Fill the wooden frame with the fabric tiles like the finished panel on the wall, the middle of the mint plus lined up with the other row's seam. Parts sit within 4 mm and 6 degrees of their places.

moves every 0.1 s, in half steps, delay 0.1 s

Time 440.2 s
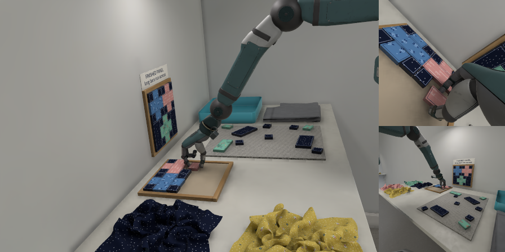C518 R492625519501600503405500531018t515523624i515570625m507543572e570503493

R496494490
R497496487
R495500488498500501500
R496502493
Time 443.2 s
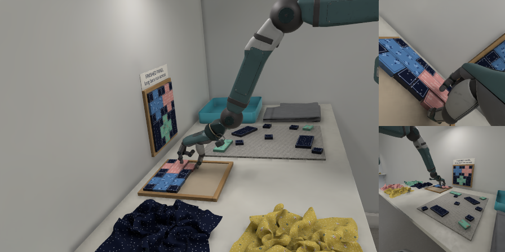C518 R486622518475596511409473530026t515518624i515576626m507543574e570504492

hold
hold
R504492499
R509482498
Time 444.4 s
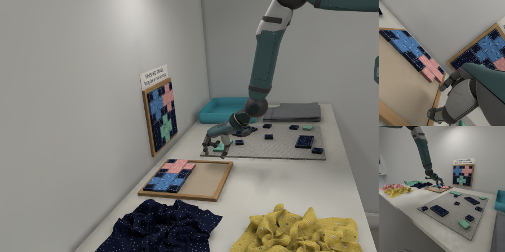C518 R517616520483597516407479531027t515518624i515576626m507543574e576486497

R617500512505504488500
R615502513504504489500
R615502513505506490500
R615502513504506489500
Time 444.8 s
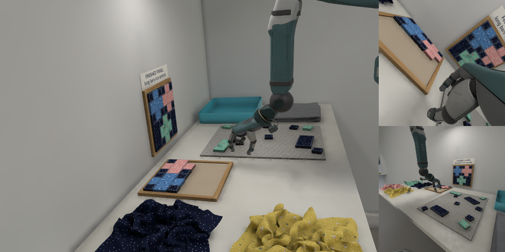C518 R541617522491598519407484534027t515518624i515576625m507543574e580481502

R615500513504508489500
R615500513504508489500
R617500512504510489500
R615500513504510489500
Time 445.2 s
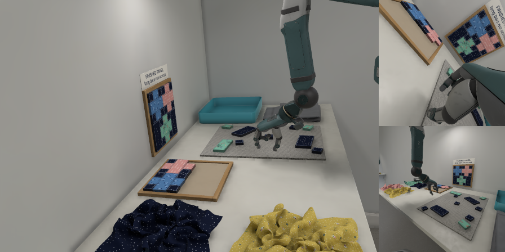C518 R565616524499597522408490539027t515518624i515576626m507543574e586479510

R617502514504512489500
R617504514504514489500
R614506514504516489500
R607508512504516489500
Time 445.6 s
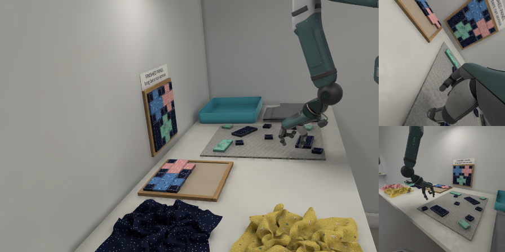C518 R589617527509597524412496548027t515518624i515576626m507543574e595481521

R590508511503514492500
R575508509502512493500
R553506506502510493500
R537504505
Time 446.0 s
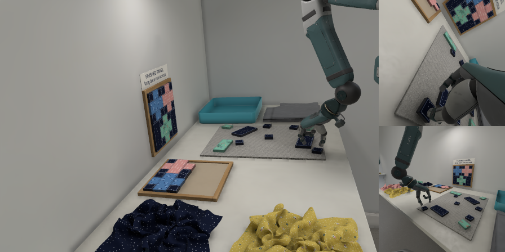C518 R604618528516596525417499555027t515518624i515576626m507543574e603485529

R518502505502504499500
hold
R501500502
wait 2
R499506498
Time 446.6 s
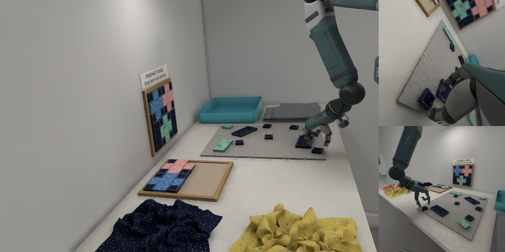C518 R607619529517595525418500557027t515518624i515576626m507543574e605486531

R497514497
R497524497
R499526498499500498500
R500522500
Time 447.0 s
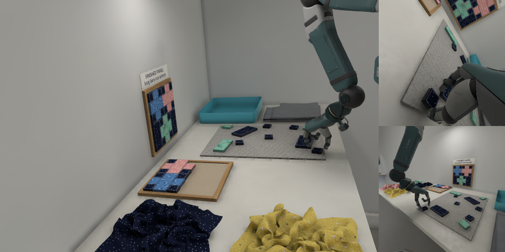C518 R607623528517595525418500557027t515518624i515576626m507543574e604490532

R500514500
hold
hold
Rt500505500i500494500
hold
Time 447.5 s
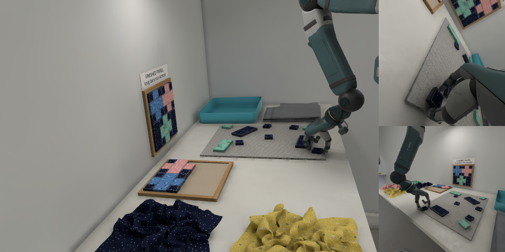C518 R607625528517595524418500557027t515518624i515576626m507543574e603492532

Rt500505500i500494500
Rt500504500i500494500
Rt500504500i500494500
Rt500501500i500498500
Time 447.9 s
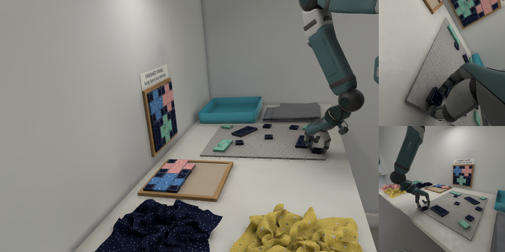C518 R607625528517595524418500557018t515523625i515570626m507543574e603492532

Rm500500499
R500490500m500500498
R499478498
R485466498500496500500
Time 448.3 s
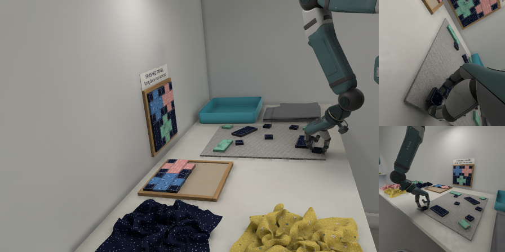C518 R606622528517595524418500557019t515522625i515570626m507543572e604490531

R466460498498492501500
R438466496497488503500
R412480494494484502500
R396492493493482504500
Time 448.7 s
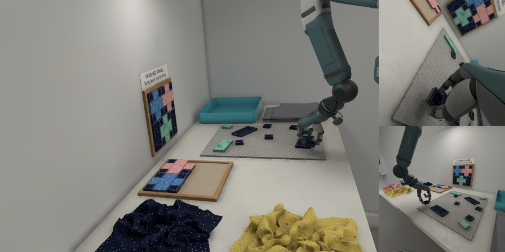C518 R595616528514596524413500549019t515522625i515570626m507543572e598480523

R389496492493482504500
R386498491493484504500
R384498490493486504500
R384498490493488504500
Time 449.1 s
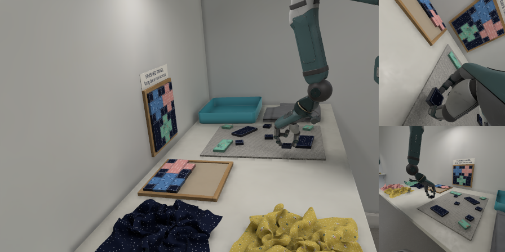C518 R572616526509598520408501539019t515522625i515570626m507543572e590475512

R387500490493490504500
R387500490493492504500
R387500490493494504500
R386498489493494504500
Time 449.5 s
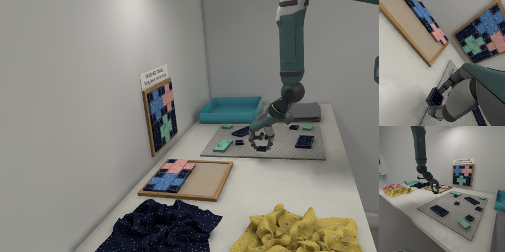C518 R549616525506599515406501534019t515522625i515570626m507543572e584476504

R386498489493496504500
R386498491493498504500
R389500492493498504500
R389500492493498504500
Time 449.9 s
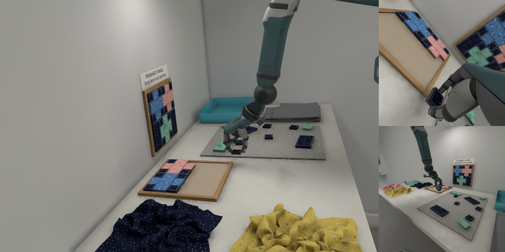C518 R525616523504599510405501532019t515522625i515570626m507543572e579480499

R390504490493500504500
R403512492
R420522493495500504500
R451532495
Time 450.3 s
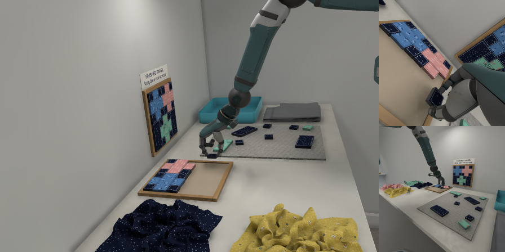C518 R505618522503600506405501531019t515522625i515570626m507543572e574490495

R479536497
R495530497
R498520494498500501500
hold
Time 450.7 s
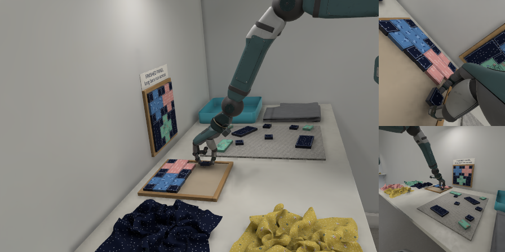C518 R502624521502600505405500531019t515522625i515570626m507543572e572497495

hold
R500500500
hold
R501500502500500500500
R499498508
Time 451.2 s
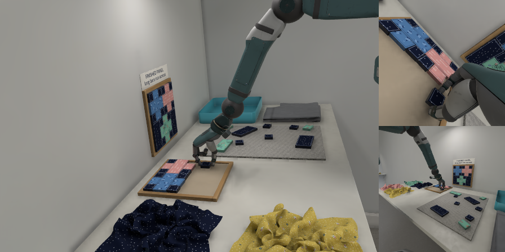C518 R502625521502600505405500532019t515522625i515569626m507543572e572497495

R495494518502500499500
R484492527
R474492531502500499500
R467496523
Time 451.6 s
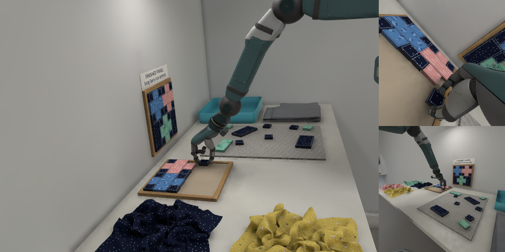C518 R499623525503600506405501532019t515522625i515569626m507543572e572498497

R467498513
R477498501
R489502494498500501500
R496506493
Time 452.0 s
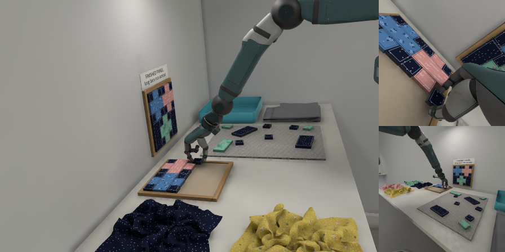C518 R494623527503600506405501532019t515522625i515569626m507543572e572502496

R499510496
Rt500501500i500499500
Rt500499500i500501500
Rt500496500i500504500
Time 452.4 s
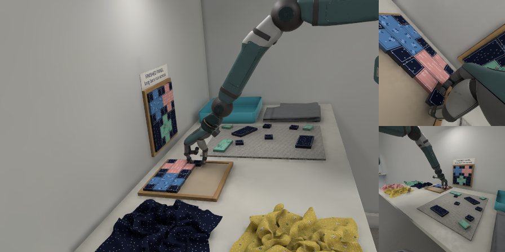C518 R494625526502600505405501532019t515522625i515570626m507543572e572503496

Rt500494500i500506500
Rt500496500i500506500m500500501
Rt500499500i500503500
Rm500500502
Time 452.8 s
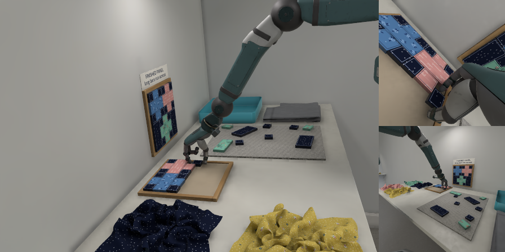C518 R494625526502600505405501532027t514517625i515576626m507543573e572503496

Rt501501500
hold
R500500500501500502500
R500498500504500507500
R503494500505500514500i500499500
R506492498509500522500
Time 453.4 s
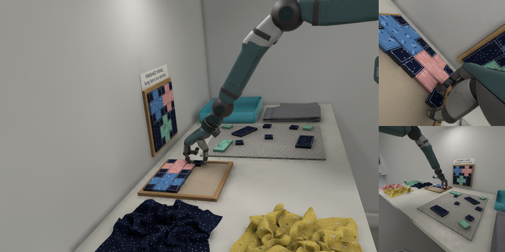C518 R494624526499600507405497532026t515518625i515576626m507543574e572502496

R507492496511500528500
R507494496511500528500
R506494498510500523500
R497496500505500514500
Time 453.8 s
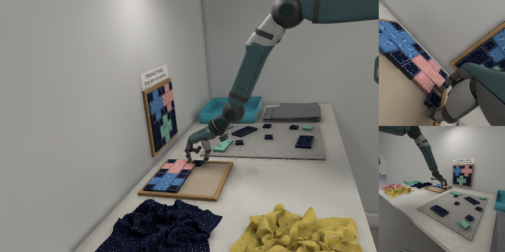C518 R494622526481597514408477531026t515518625i515575626m507543574e572501496

R490500504502500506500
R486500505
R486500505
R486500505
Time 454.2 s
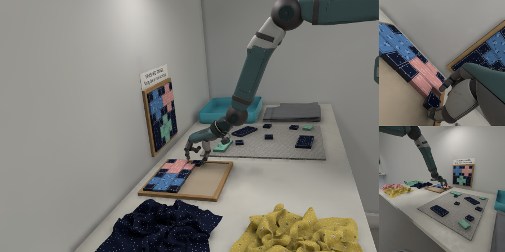C518 R492622526477596516409473530026t515518625i515575626m507543574e572503496

R487500503
R490500504
R490500504
hold
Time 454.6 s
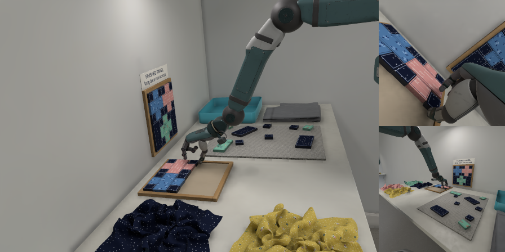C518 R490622527477596516409473530026t515518625i515575626m507543574e571504496

hold
hold
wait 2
R504490499
R507482499
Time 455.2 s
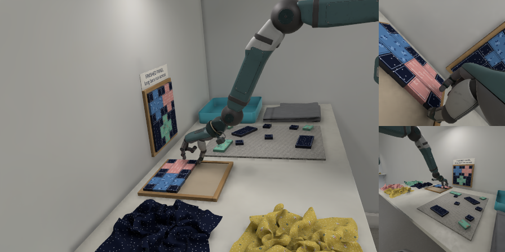C518 R489622527477596516409473530026t515518625i515575626m507543574e572503496

R515476508
R525476523502504499500t500499500i500501500
R541482541503506495500
R557488556505506490500
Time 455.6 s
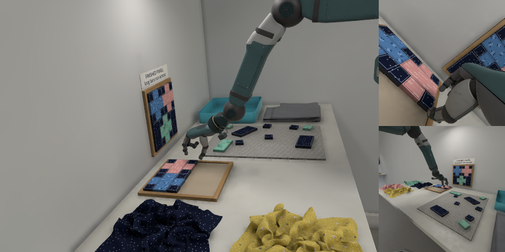C518 R493617530478596517409473532026t515518625i515576626m507543574e573497498

R571496568506508489500
R576498574508508491500
R580500576506510489500
R579498577506510489500
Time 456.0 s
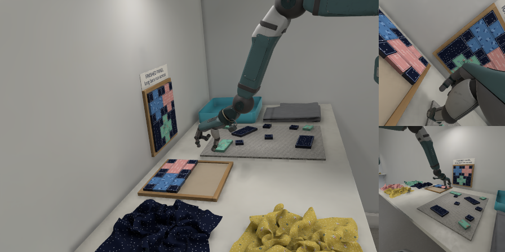C518 R508617544485596523409478535027t515518625i515576626m507543574e579493506

R579500577506510489500
R579502577506508489500
R579500577506508489500
R582500577506508489500
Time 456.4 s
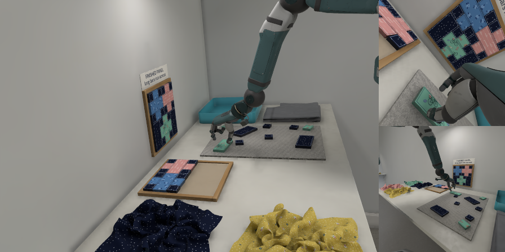C518 R524617560494596527410483540027t515518625i515576626m507543574e586490515

R580500579506508489500
R580500579506508489500
R580500579506508489500
R582500577505508488500
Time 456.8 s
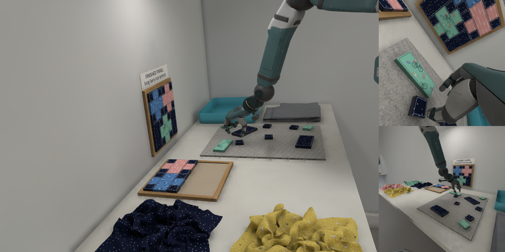C518 R541617576503595532412488545027t515518625i515576626m507543574e593489523

R580500579505508488500
R579500577506508489500
R580502576506508489500
R580504576504508489500
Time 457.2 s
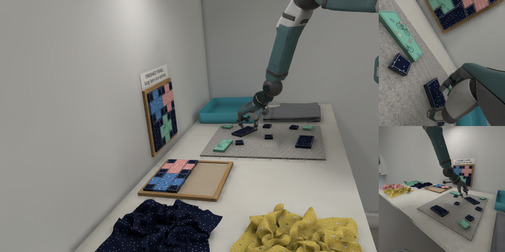C518 R557617591512593535413493550027t515518625i515576626m507543574e602490530

R576504574504506489500
R571506568505506490500
R560506556505504490500
R548508546
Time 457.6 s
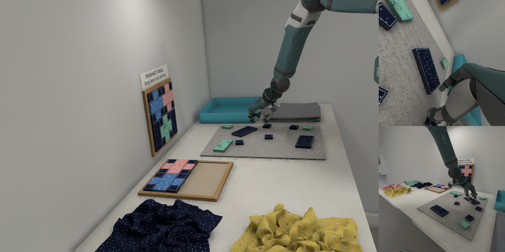C518 R572618606521591536415498553027t515518625i515576626m507543574e610493536

R533506532503502495500
R523504523
R512500511
R505500503
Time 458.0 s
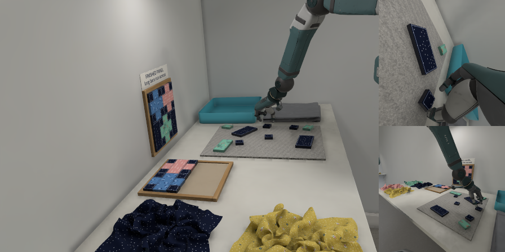C518 R578619612524589538416500554027t515518625i515576626m507543574e613495538

hold
hold
R499508498
R499516498
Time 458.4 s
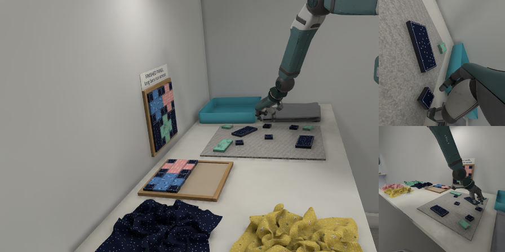C518 R579619612524589538416500554027t515518625i515576626m507543574e613496538

R499522498
R500524500
R500520500
R502514499
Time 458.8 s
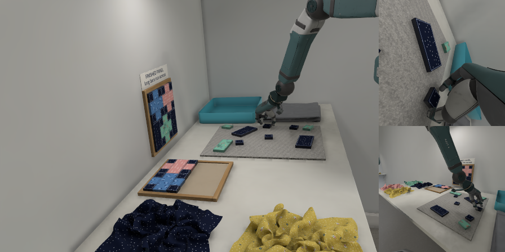C518 R579624612524589538416500554027t515518625i515576626m507543574e612500539

R500506500
hold
hold
Rt500506500i500492500
hold
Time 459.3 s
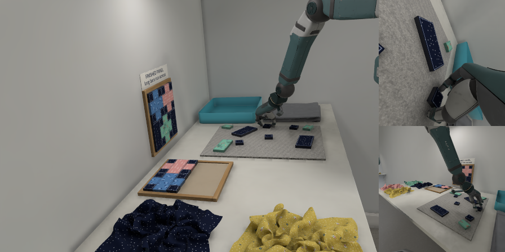C518 R579625612524589538416500554027t515518625i515576626m507543574e612501539

Ri500492499
Rt500505499i500492499
Rt500502499i500495499
Rm500500499
